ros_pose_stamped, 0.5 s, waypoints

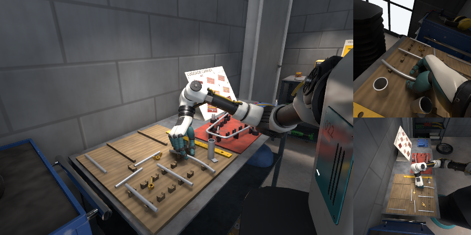R 368 -300 39, -34 17 -93, 30 95 7, 11, tips 15 28 124, 15 65 125, 6 44 75, -10 40 66, -22 39 59. Base. Camera 180 226 393, 38 -85 -36, -92 -40 -2
pose: {position: {x: 0.3681, y: -0.3005, z: 0.0387}, orientation: {x: -0.142, y: -0.971, z: -0.060, w: 0.183}}
gripper: {position: 0.0113}
thumb: {thumb_x: 0.0151, thumb_y: 0.0279, thumb_z: 0.1245}
index: {index_x: 0.0154, index_y: 0.0649, index_z: 0.1255}
middle: {middle_x: 0.0064, middle_y: 0.0436, middle_z: 0.0745}
ring: {ring_x: -0.0098, ring_y: 0.0401, ring_z: 0.0658}
little: {little_x: -0.0216, little_y: 0.0391, little_z: 0.0594}
base: {forward: 0.0000, left: 0.0000, turn_left: 0.000}

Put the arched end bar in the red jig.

pose: {position: {x: 0.3681, y: -0.3005, z: 0.0327}, orientation: {x: -0.148, y: -0.970, z: -0.062, w: 0.182}}
gripper: {position: 0.0038}
thumb: {thumb_x: 0.0150, thumb_y: 0.0339, thumb_z: 0.1245}
index: {index_x: 0.0154, index_y: 0.0599, index_z: 0.1255}
middle: {middle_x: 0.0063, middle_y: 0.0437, middle_z: 0.0745}
ring: {ring_x: -0.0098, ring_y: 0.0401, ring_z: 0.0656}
little: {little_x: -0.0211, little_y: 0.0391, little_z: 0.0600}
